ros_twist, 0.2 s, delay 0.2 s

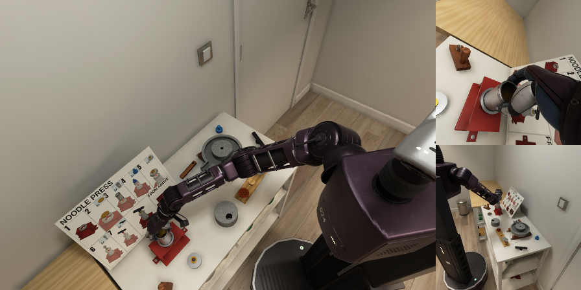R 591 -172 151, -2 0 -100, 94 34 -1, 41, tips 14 13 104, 19 67 105, 5 66 105, -8 36 47, -18 35 43. Base. Camera 371 169 1097, -4 -59 -80, -99 15 -7

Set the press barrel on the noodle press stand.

twist: {linear: {x: 0.001, y: 0.001, z: 0.000}, angular: {x: -0.01, y: 0.00, z: -2.00}}
gripper: {position: 0.026}
thumb: {thumb_x: -0.001, thumb_y: -0.011, thumb_z: 0.007}
index: {index_x: 0.000, index_y: 0.005, index_z: 0.002}
middle: {middle_x: 0.000, middle_y: 0.005, middle_z: 0.000}
ring: {ring_x: 0.000, ring_y: 0.000, ring_z: 0.000}
little: {little_x: 0.000, little_y: 0.000, little_z: 0.000}
cmd_vel: {linear: {x: 0.000, y: 0.000}, angular: {z: 0.00}}
